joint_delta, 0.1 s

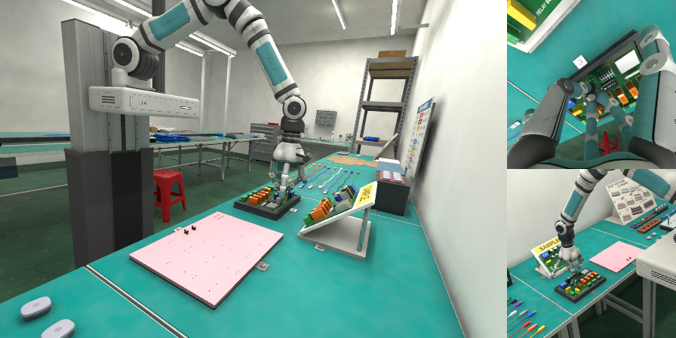R joints -17 51 94 0 35 -162, 596 166 63, -1 0 -100, -100 1 1, 15, tips 0 -15 146, 98 -32 140, 9 13 146, -9 13 146, -105 -34 136. Torso joints 781. Base. Camera 850 -522 275, -47 86 -22, 86 50 9

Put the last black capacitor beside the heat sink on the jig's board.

R500513499501484496486t500503498i500500500m499498499r502498499l499501500 B500500500
